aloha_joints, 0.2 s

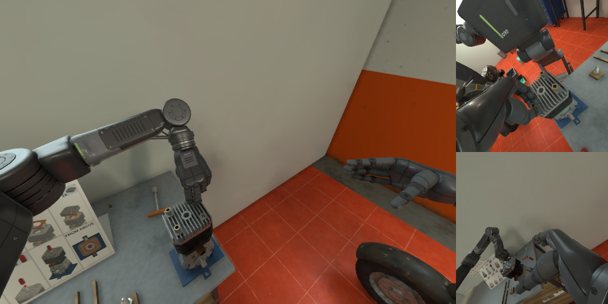R joints 26 127 -62 118 33 60 136, 280 -354 370, 1 98 -17, 100 -2 -6, 96, tips 15 -12 123, 21 106 124, 4 106 125, -13 107 122, -28 104 102. L joints 91 19 -85 79 126 -101 -96, 391 36 255, 0 -1 -100, 95 31 0, 3, tips 16 -36 124, 24 -54 125, 6 -55 125, -10 -43 56, -22 -42 51. Torso joints 385. Base. Camera 77 -16 641, 79 -12 -61, -15 -99 0
[1.582, 0.327, -1.476, 1.377, 2.207, -1.764, -1.683, 0.04, 0.016, -0.036, 0.124, 0.024, -0.054, 0.125, 0.006, -0.055, 0.125, -0.010, -0.043, 0.056, -0.022, -0.042, 0.051, 0.445, 2.216, -1.083, 2.056, 0.582, 1.047, 2.382, 1.00, 0.015, -0.012, 0.123, 0.021, 0.106, 0.124, 0.004, 0.106, 0.125, -0.013, 0.107, 0.122, -0.028, 0.104, 0.102, 0.385, 0.000, 0.000, 0.000]

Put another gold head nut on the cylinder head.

[1.697, 0.171, -1.654, 1.289, 2.214, -1.952, -2.201, 0.00, 0.016, -0.049, 0.120, 0.022, -0.049, 0.124, 0.006, -0.050, 0.122, -0.010, -0.043, 0.056, -0.021, -0.041, 0.051, 0.443, 2.221, -1.079, 2.057, 0.585, 1.049, 2.385, 1.00, 0.015, -0.012, 0.123, 0.021, 0.106, 0.124, 0.004, 0.106, 0.125, -0.013, 0.107, 0.122, -0.028, 0.104, 0.102, 0.383, 0.000, 0.000, 0.000]
